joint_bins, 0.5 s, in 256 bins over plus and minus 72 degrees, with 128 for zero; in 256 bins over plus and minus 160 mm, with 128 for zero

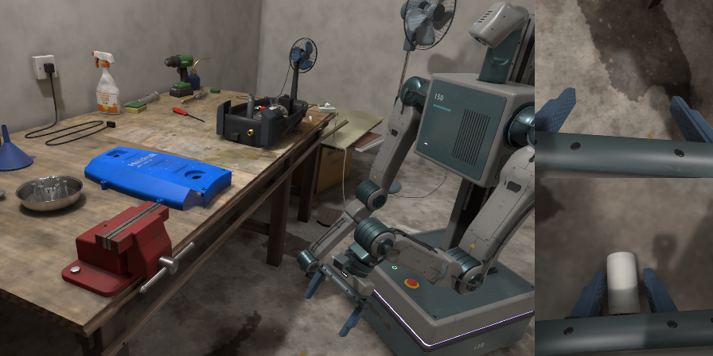R joints 12 3 32 -19 -79 155, 298 -346 16, -54 -36 -76, -55 84 0, 44. L joints 24 0 96 0 -94 -165, 671 239 456, 44 0 -90, 23 -97 11, 110. Torso joints 345. Camera 1094 790 1087, -37 -83 -41, -92 38 8

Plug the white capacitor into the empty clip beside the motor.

104 134 172 151 139 117 103 128 128 128 128 128 128 255 128
